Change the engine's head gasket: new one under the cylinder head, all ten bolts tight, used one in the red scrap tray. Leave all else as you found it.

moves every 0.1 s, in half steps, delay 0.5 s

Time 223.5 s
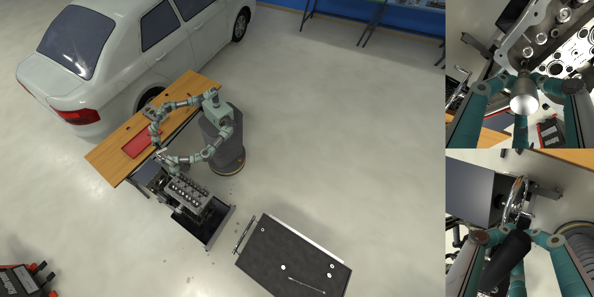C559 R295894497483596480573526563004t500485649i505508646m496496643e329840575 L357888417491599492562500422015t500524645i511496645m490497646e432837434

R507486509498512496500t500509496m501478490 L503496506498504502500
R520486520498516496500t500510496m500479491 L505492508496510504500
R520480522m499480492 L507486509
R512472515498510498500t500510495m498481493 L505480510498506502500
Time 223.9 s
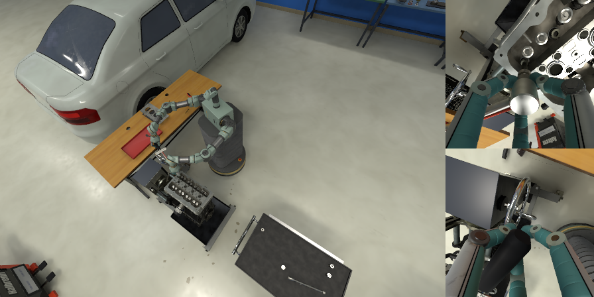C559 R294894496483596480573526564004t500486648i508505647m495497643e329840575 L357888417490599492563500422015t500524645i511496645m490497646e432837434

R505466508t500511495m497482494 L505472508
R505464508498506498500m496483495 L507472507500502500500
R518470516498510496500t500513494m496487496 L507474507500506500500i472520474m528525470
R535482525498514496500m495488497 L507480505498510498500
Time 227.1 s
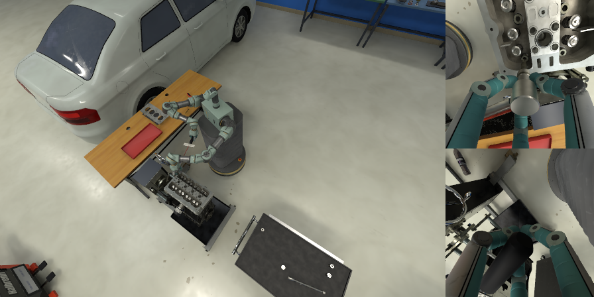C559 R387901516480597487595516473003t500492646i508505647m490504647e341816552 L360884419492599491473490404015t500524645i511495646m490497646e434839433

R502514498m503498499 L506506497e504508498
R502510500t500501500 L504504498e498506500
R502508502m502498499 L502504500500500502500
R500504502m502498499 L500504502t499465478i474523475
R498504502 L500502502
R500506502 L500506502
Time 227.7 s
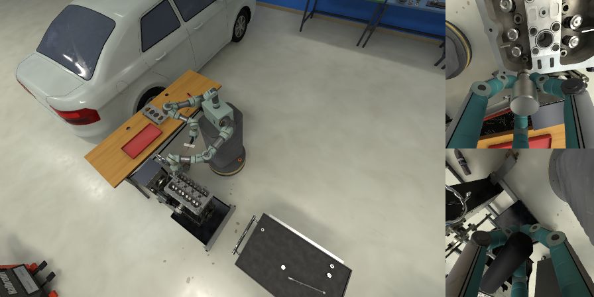C559 R387903516479597487595517473003t500491646i509505647m491504646e342817551 L360885419491599491473489404015t500524645i511495646m490497646e435839433

R500506502m501498499 L500506500
R500508502 L500506502
L502502502
Rt500501499
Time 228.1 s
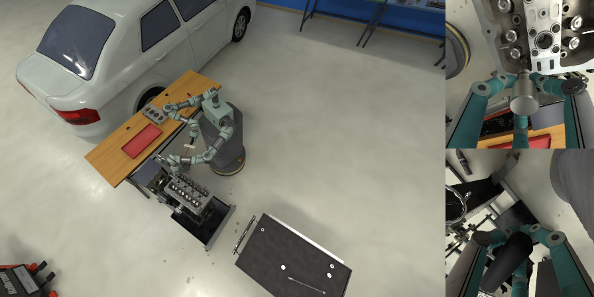C559 R387905515478597487595518473003t500490647i509505647m492505646e342820549 L360887418490599491473489404015t500524645i511495646m490497646e436841432

R500498502500502500500m500498500
Lt499465478m530524468
hold
R498496504 L502498502500498500500
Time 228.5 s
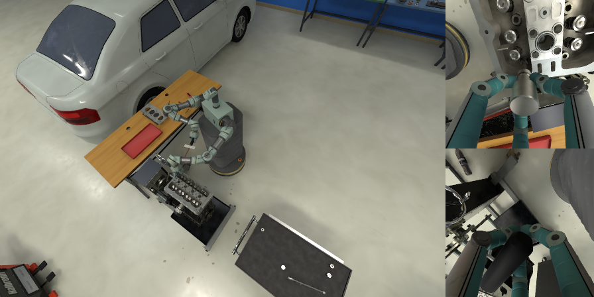C559 R387907515478597487595518473003t500490647i509505647m492505646e342821549 L360889418490599491473489404015t500524645i511495646m490497646e436842432

R481494508500494500500 L500498502500494498500
R461494512500488500500 L498496502500488496500
R445492516500484500500m500497499 L496496502499484494500
R435492517500482500500m499495499 L496496502499480494500
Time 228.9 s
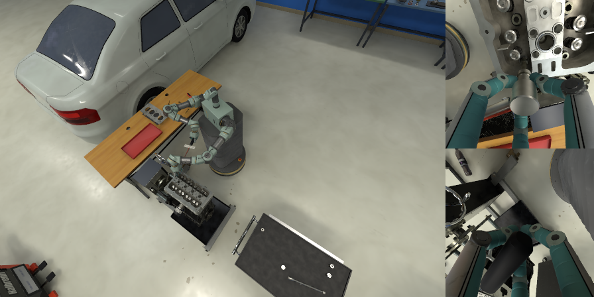C559 R386907515478597487594518472004t500490646i509505647m492505646e341822549 L360889418489599491473489404015t500524645i511495646m490497646e436842432

R427490516500482500500t500499501m501493499 L496496502500480496500
R419490514500482500500m501486498 L498496500502478498500
R411490511502482502500m502479497e462526602 L500496500502478500500
R403490510502482502500m503475495 L500498500502476502500
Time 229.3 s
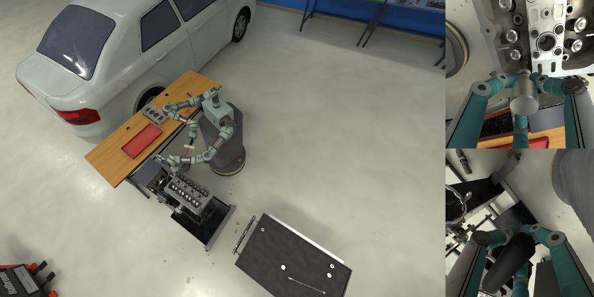C559 R383906516478597487595518476005t500491646i509505647m492509647e339822552 L360889418491599491477489403015t500524645i511496646m490497646e435842433

R396488507500480504500m504473495 L500498500500476502500
R392486503500480504500m505473494 L500496500502474504500
R387484498500478504500i500501500m505474494 L500496500502472504500
R385482494502476504500m504476493 L500496500502470504500
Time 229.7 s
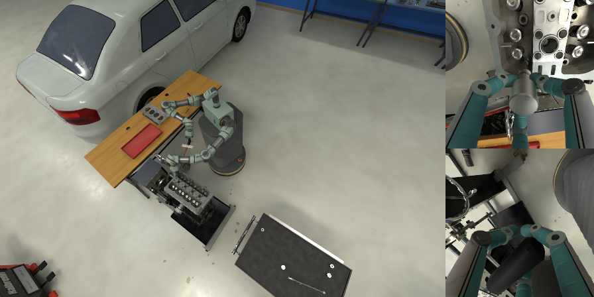C559 R372905518480597485598519491013t500490647i509505647m489521649e332826569 L359889418494599491490490401015t500524645i512496646m491496645e431840435

R380480488500474504500m504479493 L500498500502470504500
R378478485500472504500m502481494 L500498500502470504500
R377476477500472504500 L500496500504470504500
R378476472502472504500m501487496 L498496500504470504500
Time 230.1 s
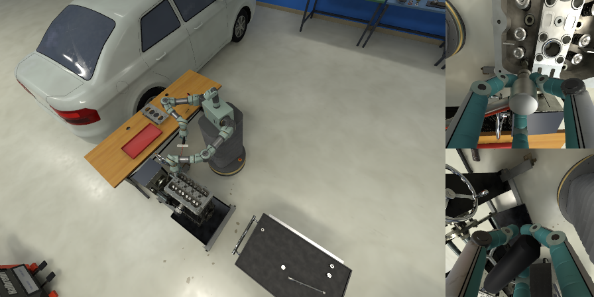C559 R358904519480597484598521503007t500490647i509505647m491512647e329829581 L359889418493599491502491400015t500524645i512496646m491496645e431840435

R384476466502472504500t500502499m501489496 L498498500504468504500
R387474461501470506500m500490497 L500498500502468504500
R391472455501470506500t500504498m499491497 L500496500503470506500
R397474453501470506500m499492498 L500496500503470506500t499465478m529524470
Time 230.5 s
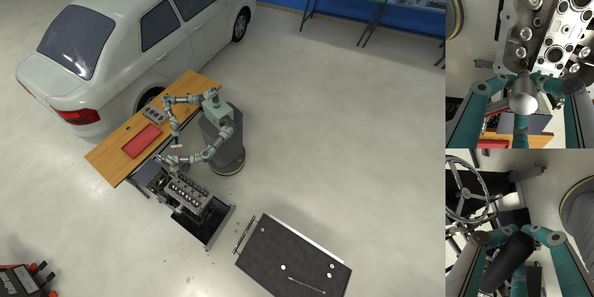C559 R336902517481597482595523522003t500488648i509506647m493500645e327833593 L358889418493599491523493403015t500524645i512496646m491497645e432839435

R402472448502470504500t500506497m498493498 L498496498503470506500
R410474447502472504500m498494498 L498498500502472504500
R429476455500478504500t500506497m498495498 L500498500502478504500
R450482467500484504500t500506497m498495499 L500498500502484502500
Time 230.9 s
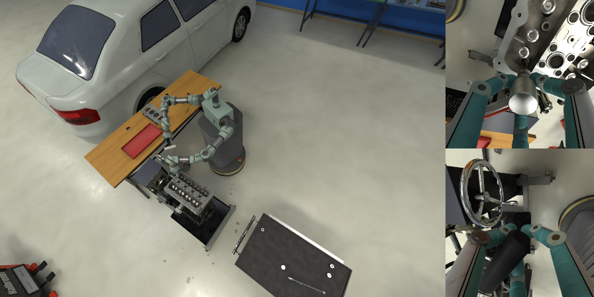C559 R319899511482596481589524538005t500487648i509506647m493498645e327835593 L358889418493599492539495408015t500524645i512496646m491497645e432839435

R472486479t500507498m498496500
R485488488498496502500t500507498m498497500 L500496502500496502500
R498488498m498497500 L502496504496500504500
R509488505498502500500t500506497m499498500 L505494506497504506500
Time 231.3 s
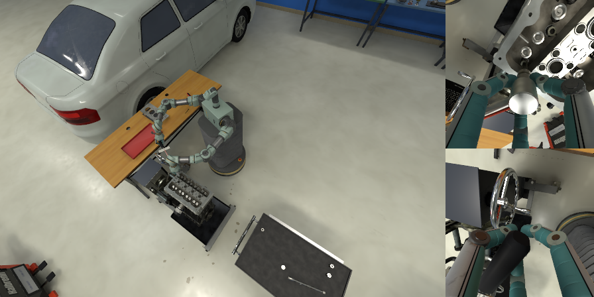C559 R301896502484597480581525554005t500488647i509506647m492499645e327837584 L358888418491599492556498417015t500524645i512496646m491497645e433838434

R513484509m499498500 L505488506496504504500
R511478509m499498500 L505480508
R507470507t500504498 L505472508
R509466509 L505468508
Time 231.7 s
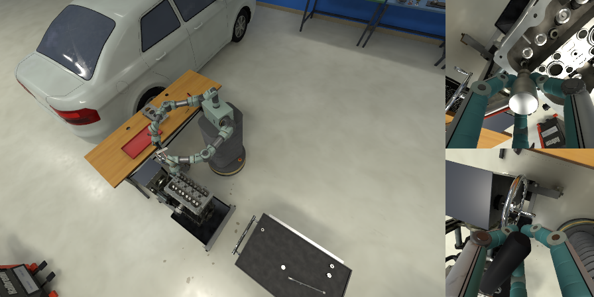C559 R296895498483596479577526559004t500490647i509506647m491502646e328838578 L358888417491599492561499421015t500524645i512496646m491497645e433838434

R522464516498506498500t500503498m500497499 L507464507498508500500
R537466526498512498500 L507458507498512500500
R552468537498516498500t500502499 L509458509498518498500
R565472543498520498500 L507458509498520498500
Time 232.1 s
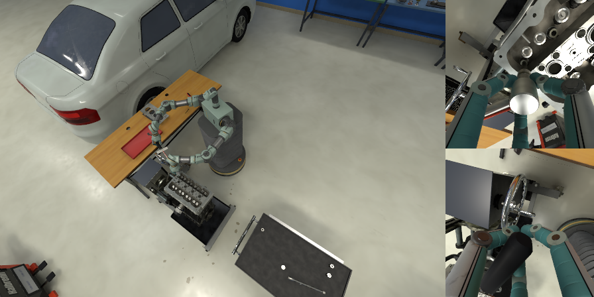C559 R297893499483596479577526558004t500491646i509506647m491504647e328838579 L358887418489599490560499420015t500524645i512496646m491497645e435837433

R575476548498522496500t500501500 L507462509498522496500
R584480550497526494500m500497500 L507464509498524496500
R594486549497528494500t500501499e504464538 L507470507498528496500
R605494547497530494500t500501499e505466530 L507476507498530496500t499464478i473522474m528523471
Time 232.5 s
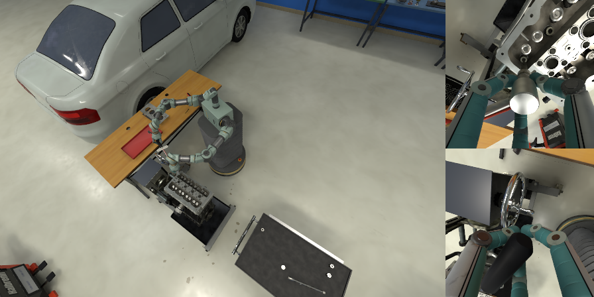C559 R300888502483596479579526555003t500492645i509506647m491505646e328835583 L359882418489599490557498418015t500524645i511496646m491497645e436835432

R617504544497532494500 L507484505498534496500
R625510543497534492500 L506490503496536496500
R631514537497536492500t500501500 L506494503495538494500
R634514528497538492500 L506496501495538494500
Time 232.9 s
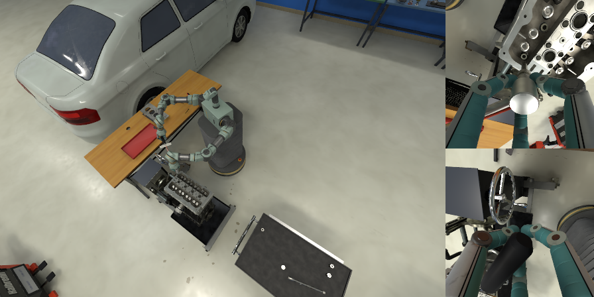C559 R313885510481596480586526544004t500491646i509506647m491505647e327830592 L359876420489599490545496411015t500524645i511496646m491497645e435832433

R637514520497538492500 L506494501497536494500
R638514514497538492500 L506494501498536496500
R639512506497536494500 L508494501496536496500
R639512500497536494500 L508496501496536496500
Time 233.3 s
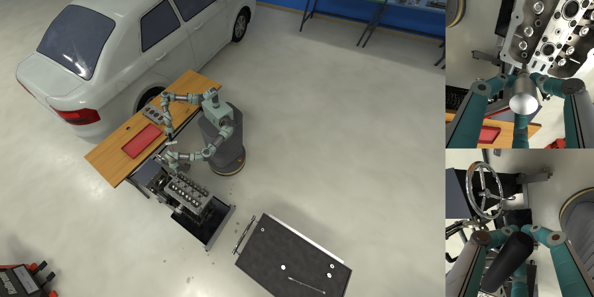C559 R332886517480596481594524526004t500490646i509506647m491505647e328824597 L360874420490599491527494404015t500524645i511496646m491497645e435831433

R638510492495536494500m499498499 L508494501496536496500
R633508488495536492500 L506496501497536494500
R609504487495530494500 L504494504498530496500
R581500489497524494500 L504494504498522496500
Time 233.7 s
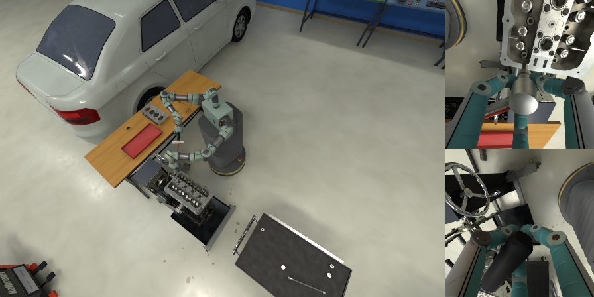C559 R355889521480597483598521504005t500490647i509506647m491505647e330818591 L360874420491599491505491400015t500524645i511496646m491497645e434832434

R553500492498516496500 L504492504498514498500
R538500494498512496500m501497499 L502492504498510498500
R522498498
L502494502500504500500
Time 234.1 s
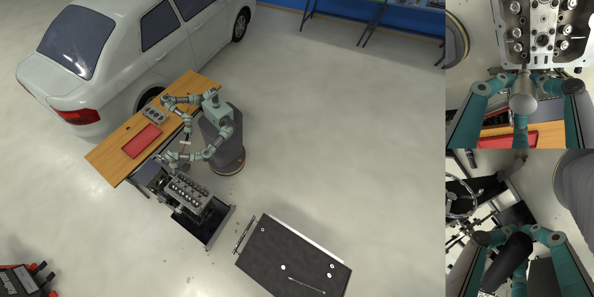C559 R381892519480597485597518481005t500490647i509506647m490505647e340807563 L361875420492599491481489402015t500524645i511495646m491497645e434834434

hold
R502496504500500500500m502496499
hold
hold
